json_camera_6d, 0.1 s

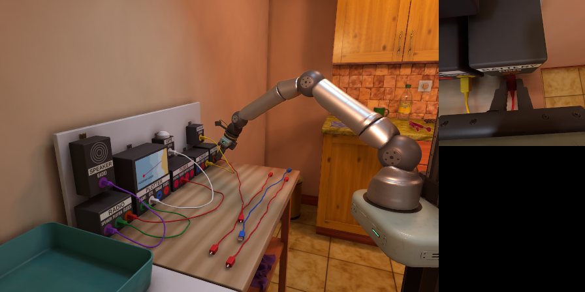R -4 54 1389, -44 79 42, 41 -24 88, 14. Base. Camera 454, -1 -97 -26
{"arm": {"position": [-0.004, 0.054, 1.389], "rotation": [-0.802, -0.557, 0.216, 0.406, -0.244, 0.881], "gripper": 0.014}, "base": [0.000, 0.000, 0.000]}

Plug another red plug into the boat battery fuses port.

{"arm": {"position": [-0.015, 0.054, 1.394], "rotation": [-0.793, -0.572, 0.210, 0.407, -0.241, 0.881], "gripper": 0.000}, "base": [0.000, 0.000, 0.000]}
